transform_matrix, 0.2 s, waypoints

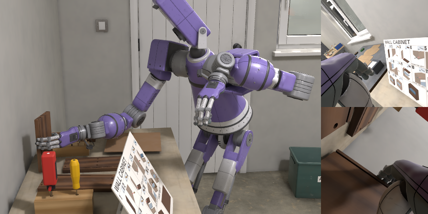R 654 -376 128, 53 -85 0, 85 53 -1, 96, tips 15 -20 119, 22 112 120, 4 111 124, -12 111 119. L 517 322 324, 25 8 -97, -93 -25 -26, 96, tips 15 12 123, 21 -106 124, 4 -106 125, -13 -107 122. Base. Camera 1650 1088 791, -73 -61 -29, -64 77 -1
right matrix: -0.004 0.845 0.535 0.654 -0.006 0.535 -0.845 -0.376 -1.000 -0.007 0.003 0.128; gripper: 0.096; thumb: 0.015 -0.020 0.119; index: 0.022 0.112 0.120; middle: 0.004 0.111 0.124; ring: -0.012 0.111 0.119
left matrix: 0.262 -0.932 0.250 0.517 -0.965 -0.251 0.076 0.322 -0.008 -0.261 -0.965 0.324; gripper: 0.096; thumb: 0.015 0.012 0.123; index: 0.021 -0.106 0.124; middle: 0.004 -0.106 0.125; ring: -0.013 -0.107 0.122
base: 0.000 0.000 0.000

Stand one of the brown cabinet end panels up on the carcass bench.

right matrix: -0.014 0.845 0.535 0.653 0.003 0.535 -0.845 -0.375 -1.000 -0.011 -0.010 0.126; thumb: 0.011 -0.003 0.123; index: 0.021 0.101 0.123; middle: 0.004 0.099 0.126; ring: -0.012 0.105 0.121
